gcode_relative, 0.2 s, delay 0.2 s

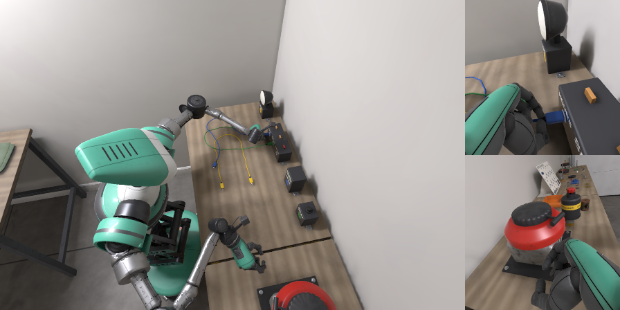R 571 -199 172, 69 19 -70, 26 -97 0, 7, tips 18 31 106, 18 63 108, 6 44 74, -10 40 66, -22 39 60. L 562 504 27, 43 20 -88, 43 -90 0, 0, tips 15 -39 105, 19 -53 107, 7 -45 63, -10 -43 56, -22 -42 51. Base. Camera 486 -467 1185, -6 58 -81, 100 9 0

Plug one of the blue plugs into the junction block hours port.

T1 G91 G1 X0.0 Y0.0 Z0.0 A0.0 B0.0 C0.0 S7.4
T2 G91 G1 X0.0 Y0.0 Z0.0 A0.0 B0.0 C0.0 S20.2
T2 M100 (thumb) -0.6 9.4 2.8
T2 M100 (index) -0.5 -9.9 1.4
T2 M100 (middle) 0.0 1.4 3.4
T2 M100 (ring) 0.1 0.3 -1.3
T2 M100 (little) 0.2 1.4 1.4
